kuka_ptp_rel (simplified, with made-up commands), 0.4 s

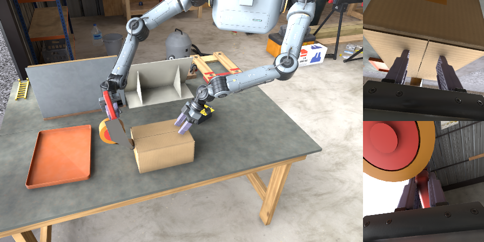R joints 38 57 -80 54 42 38 96, 632 -460 288, 85 52 0, -52 84 15, 22. L joints 53 -2 -88 67 -34 -31 72, 480 -210 152, 31 -49 -81, 84 54 0, 52. Torso joints 585. Base. Camera 1478 49 999, -76 -19 -62, -25 97 1

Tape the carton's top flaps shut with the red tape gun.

R: PTP_REL {A1 1.63, A2 5.40, A3 -1.45, A4 9.64, A5 -2.20, A6 -4.35, A7 -2.29}
R: GRIP(0.0)
L: GRIP(52.4)
